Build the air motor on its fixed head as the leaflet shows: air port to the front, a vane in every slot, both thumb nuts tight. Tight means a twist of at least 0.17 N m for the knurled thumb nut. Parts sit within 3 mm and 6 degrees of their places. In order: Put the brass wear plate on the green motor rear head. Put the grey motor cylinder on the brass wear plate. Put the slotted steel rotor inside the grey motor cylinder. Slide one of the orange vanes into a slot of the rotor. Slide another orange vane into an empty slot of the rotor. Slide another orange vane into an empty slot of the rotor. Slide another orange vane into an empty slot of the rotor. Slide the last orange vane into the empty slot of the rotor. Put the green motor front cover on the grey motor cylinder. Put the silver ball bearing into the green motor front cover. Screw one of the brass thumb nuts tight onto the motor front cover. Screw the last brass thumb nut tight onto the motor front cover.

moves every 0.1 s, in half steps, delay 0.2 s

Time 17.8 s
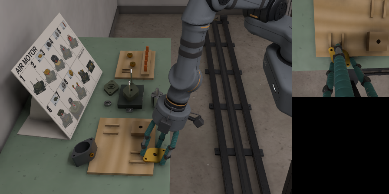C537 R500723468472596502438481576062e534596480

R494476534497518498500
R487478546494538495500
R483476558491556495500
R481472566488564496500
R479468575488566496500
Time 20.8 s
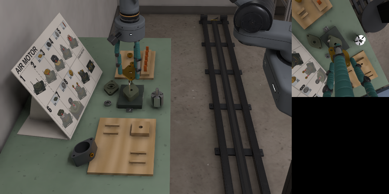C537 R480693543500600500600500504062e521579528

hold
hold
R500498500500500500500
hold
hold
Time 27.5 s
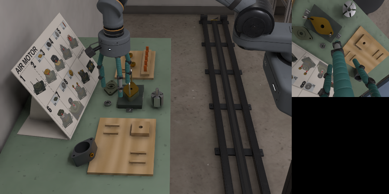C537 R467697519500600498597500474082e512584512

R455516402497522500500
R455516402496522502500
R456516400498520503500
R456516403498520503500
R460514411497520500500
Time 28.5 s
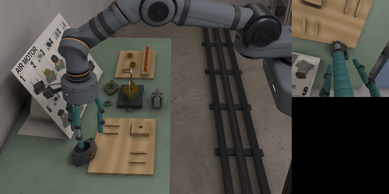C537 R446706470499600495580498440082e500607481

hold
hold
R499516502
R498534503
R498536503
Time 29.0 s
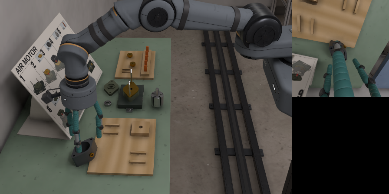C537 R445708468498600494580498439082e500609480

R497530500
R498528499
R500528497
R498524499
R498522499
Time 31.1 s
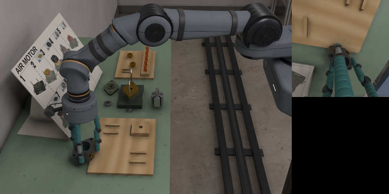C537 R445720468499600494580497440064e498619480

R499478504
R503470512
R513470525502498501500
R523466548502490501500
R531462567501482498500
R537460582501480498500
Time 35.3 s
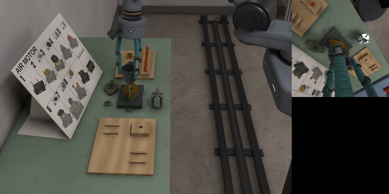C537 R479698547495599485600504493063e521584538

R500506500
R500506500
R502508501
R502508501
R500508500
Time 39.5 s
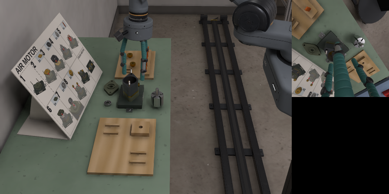C537 R485698546495599488600504494074e524580535

R558502461511492496500
R537512475506496495500
R519520489
R508516496
hold
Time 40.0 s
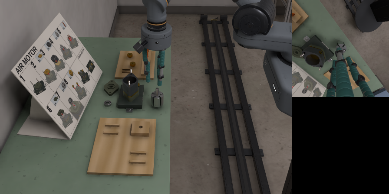C537 R502699534499600499600501501032e527572524

hold
hold
R500516500
R499530502
R499532502
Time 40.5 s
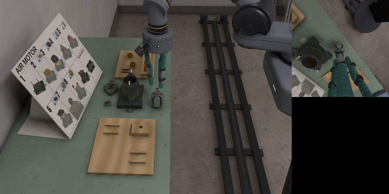C537 R503701534501600499600499501030e526573524

R500528500
R500526500
R498522499
R498512499
R500504500
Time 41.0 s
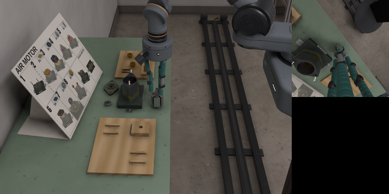C537 R503709534501600499600499501030e521579527

hold
R502500501500500500477
R500500500
hold
hold
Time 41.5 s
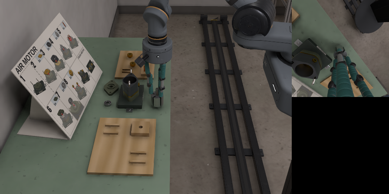C537 R503710534501600499600499501030e520580527

hold
hold
hold
hold
hold
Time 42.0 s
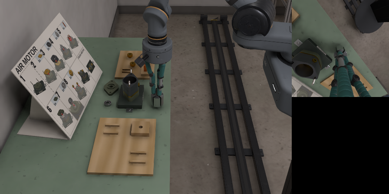C537 R503710534501600499600499501011e520580527

hold
R500484500
R499470502
R492462504500502500500
R483458509500506500500
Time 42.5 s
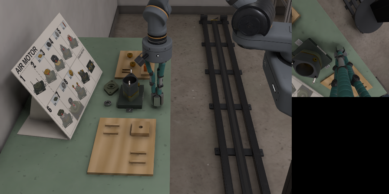C537 R503708534501600499600499501011e521579527

R465446519500512500500
R452434526502516501500
R444430530502518501500
R444436530500518503500
R453452524500514503500
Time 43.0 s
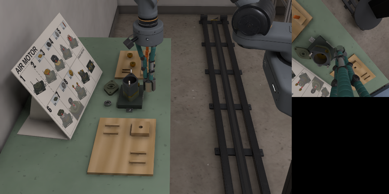C537 R495694538501600499600498491011e526573525

R465472519502510501500
R465484516500510500500
R461490518500512500500
R465504519502510501500
R476516514500508503500
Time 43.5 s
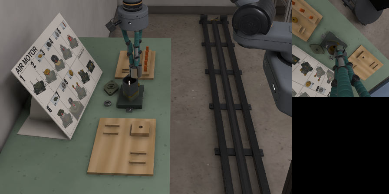C537 R483685544502600499598498479011e525574526

R488524506
R496526502502502501500
R500516500
R501504498
hold
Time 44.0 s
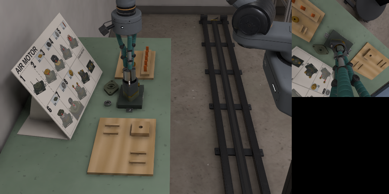C537 R478691547501600499597499474011e520580528

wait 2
R500496500
R500498500
R502504501
R502508501
R501508498
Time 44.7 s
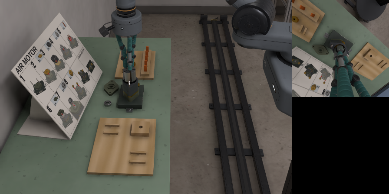C537 R478691547501600500597499474011e520581528

R501508498
R501508498
R501508498
R503508500
R502508501
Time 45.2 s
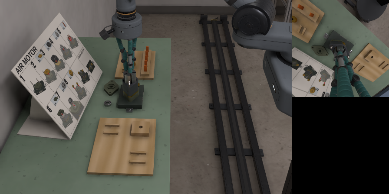C537 R478694547501600500597499474011e519582529

R500508500
R501508498
R501508498
R502508501
R502508501
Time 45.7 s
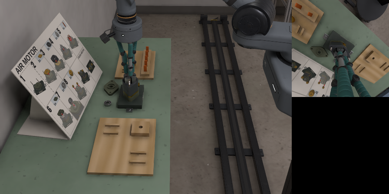C537 R478698547501600500597499474011e518584529

R500508500
R501508498
R500508500
R500508500
R500506500
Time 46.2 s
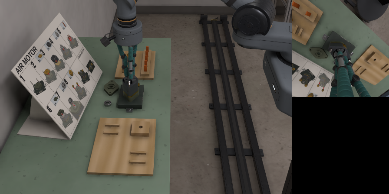C537 R479701547501600500597499474011e517585529

R500504500
hold
hold
R500502500500500500514
R500502500500500500513
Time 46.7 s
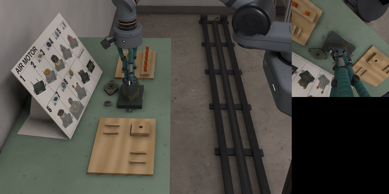C537 R479703547501600500597499474011e516587530

hold
hold
hold
hold
R501480498
R501460498
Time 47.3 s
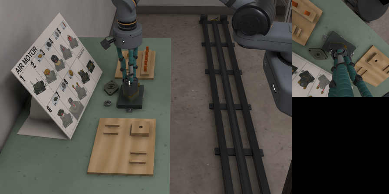C537 R478703547501600500597499474024e516587530

R503454500
R502462501
R499478502
hold
hold
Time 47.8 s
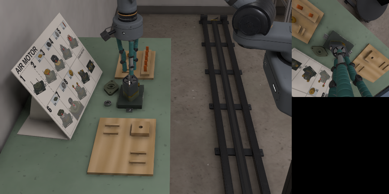C537 R479694547501600500597499474024e519582528

hold
B500499500
B500492500
B500478500
B500463501
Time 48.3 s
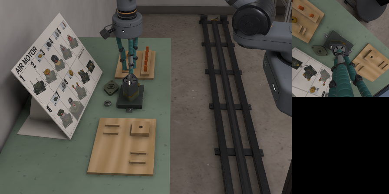C537 R479693547501600500597499474024e519581528

B500451501
B500445501
B500445501
B500450500
B500459500
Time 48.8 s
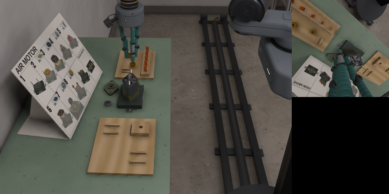C537 R480694571501600500597499474024e521581549

B500472501
B500487501
hold
hold
hold
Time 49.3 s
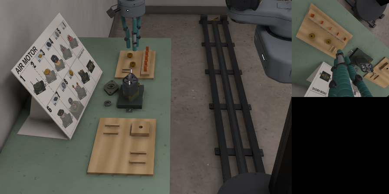C537 R481694587501600499597499474024e522581568

hold
hold
hold
hold
hold
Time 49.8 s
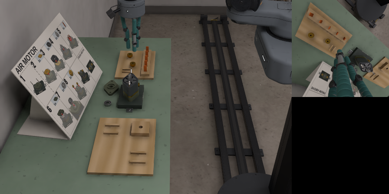C537 R481694586501600500597499474024e522581568

hold
R514516501500492500496
R531532499500484500500
R542542502502478501500
R543544503502474501500
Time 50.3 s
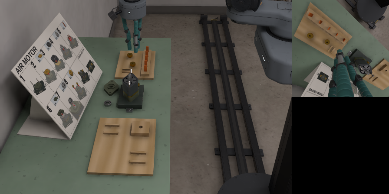C537 R483696586501600500598499479023e522582568

R533542500500482500500
R517536501500492500500
R507522501
hold
hold
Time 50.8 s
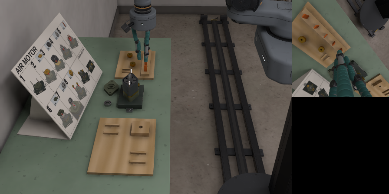C537 R491707586500600500600500494020e521584571

hold
R500514500
R500526497
R500530497498500499500
R500526500
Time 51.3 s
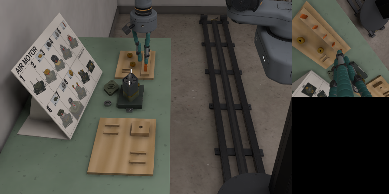C537 R492709586500600500600500494020e521585572

R501522498
R500518500
R500510500
hold
hold
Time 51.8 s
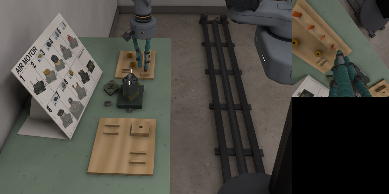C537 R492715586501600500600499494020e518590573

hold
R500500500500500500480
hold
hold
hold
hold
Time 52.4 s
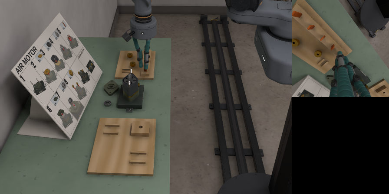C537 R492715586501600500600499494013e518590573

hold
hold
hold
hold
hold
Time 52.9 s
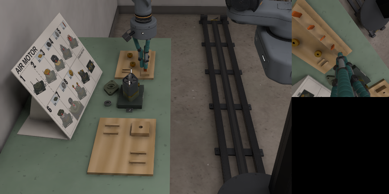C537 R492715586501600500600499494005e518590573

R500486500
R498472499
R499466494
R497468488500496500500
R486466472500488500500
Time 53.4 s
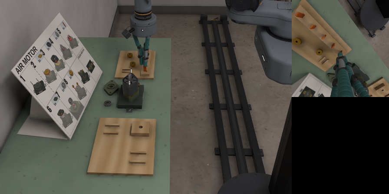C537 R491711586501600500600499494005e519588572

R480460454500478500500
R473450436500472500500
R471442424498468499500
R469440420498466499500
R468444424498468499500
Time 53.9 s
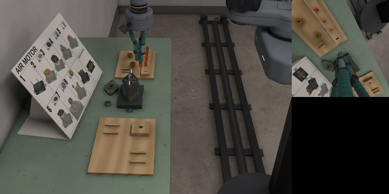C537 R487700574500600500599500511005e521580563

R470454431500472500500
R474468439500476500500
R480482451498482499500
R482492458498484499500
R484496459499484502500
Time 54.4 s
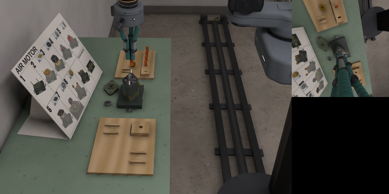C537 R479687555500600500593500538005e523574549

R482500458499484502500
R484508465500486500500
R488520476500488500500
R496536489499490502500
R500540497499494502500
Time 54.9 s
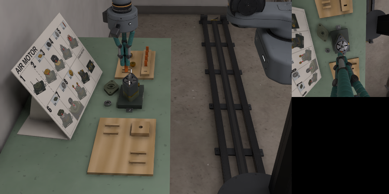C537 R475688545501600500586499551005e520576542

R500526500
hold
hold
R502500501
hold
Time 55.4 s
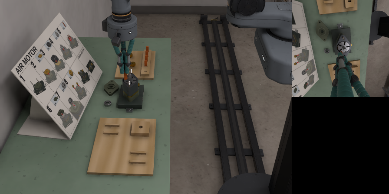C537 R474694544500600499584500554005e517579542

R500506503
R500510503
R500510500502498501500
R500510500
R500510500
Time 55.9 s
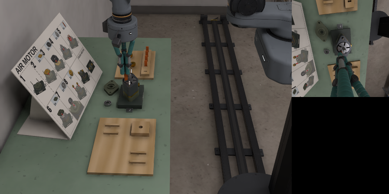C537 R475695544501600499584500554005e517580542

R500510500
R500512500
R500512500
R500510500
R500510500
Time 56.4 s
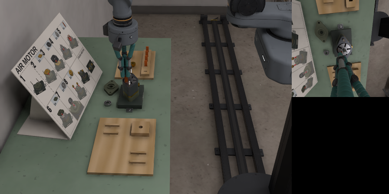C537 R475699544500600500584500554005e515581542

R500512500
R500512500
R500512500
R500512500
R500510500
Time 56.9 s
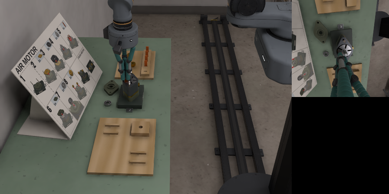C537 R475701544500600500584500554005e514583542

R500510500
R500512500
hold
hold
R500500500
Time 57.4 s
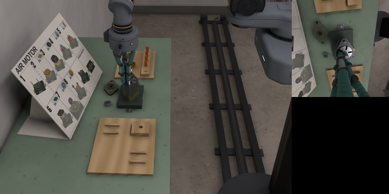C537 R475705544500600500584500554005e513585542

hold
R500500500500500500514
R500500500500500500506
hold
hold
hold
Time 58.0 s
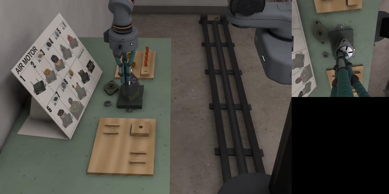C537 R475705544500600500584500554009e513585542

hold
hold
R500484500
R500466500
R500458500
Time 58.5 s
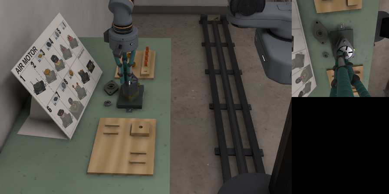C537 R475705544500600500584500554012e513585542

R503462502501498498508
R505472514501496498500
R508484526500492500500
R513494538500490500500
R518500545498492499500
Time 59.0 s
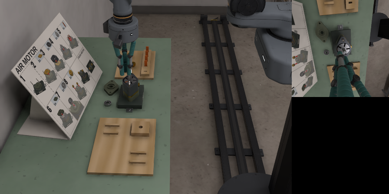C537 R475696545500600500583500556016e517580542

R518502549498490499500
R518504549500490500500
R519506553501490498500
R522510560501488498500
R528518578500484500500
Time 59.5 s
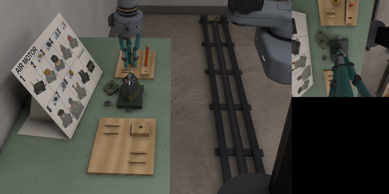C537 R479695557500600500577500563020e520578551

R533524591500480500500
R535528595500478500500
R536530594500478500500
R532528586500480500500
R526526574501482498500
